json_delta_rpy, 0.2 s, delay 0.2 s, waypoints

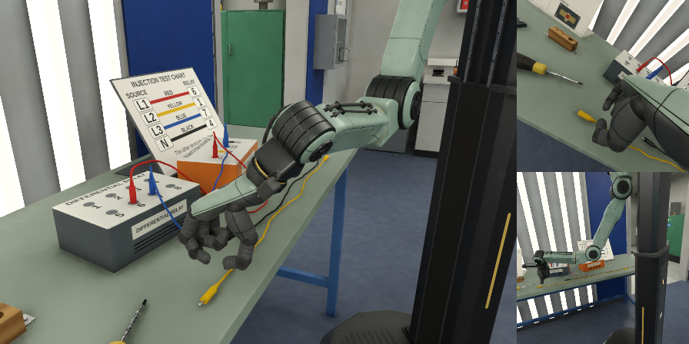R 584 353 39, 5 7 -100, 86 -50 0, 10, tips 22 36 129, 24 78 130, 8 52 89, -13 48 80. Base. Camera 584 905 400, -11 -93 -34, -99 12 0

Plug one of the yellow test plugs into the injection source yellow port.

{"arm": {"position": {"x": 6.8, "y": 14.3, "z": -15.0}, "thumb": {"thumb_x": 0.0, "thumb_y": -0.5, "thumb_z": 0.1}, "index": {"index_x": 0.0, "index_y": -0.2, "index_z": -0.1}, "middle": {"middle_x": 0.0, "middle_y": 0.0, "middle_z": 0.1}, "ring": {"ring_x": 0.0, "ring_y": 0.1, "ring_z": 0.3}}}
